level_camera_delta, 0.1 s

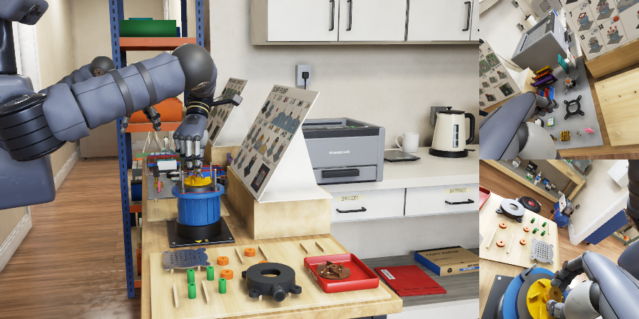R -113 262 1190, -1 100 -3, -22 -3 -98, 18, tips 15 29 125, 23 62 125, 7 62 125, -10 43 56, -22 42 51. L -321 206 1516, 0 100 0, -85 0 -53, 96, tips 15 12 123, 21 -106 124, 4 -106 125, -13 -107 122, -28 -104 102. Base. Camera 446, 0 20 98, 100 1 0

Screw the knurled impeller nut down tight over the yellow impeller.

R500504500500500500485t501513496i499495498m500493497r500499500l500500500 L500500500 B500500500
